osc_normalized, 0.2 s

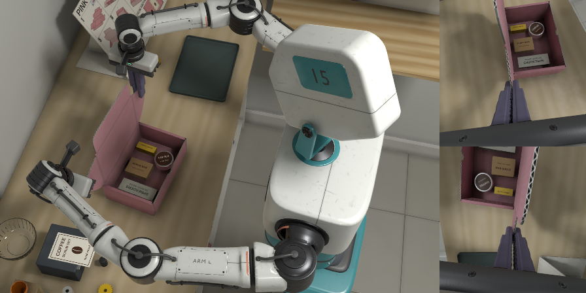R 594 -225 1007, -2 0 -100, 100 -7 -2, 4. L 616 89 991, -5 -46 -89, -100 7 2, 2. Base. Camera 83 718 2399, 14 -51 -85, -95 -30 2

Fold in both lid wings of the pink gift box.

[-0.003, 0.003, 0.001, 0.000, -0.003, -0.012, 1.00, -0.002, 0.002, 0.001, -0.005, -0.004, 0.012, 1.00, 0.000, 0.000, 0.000]
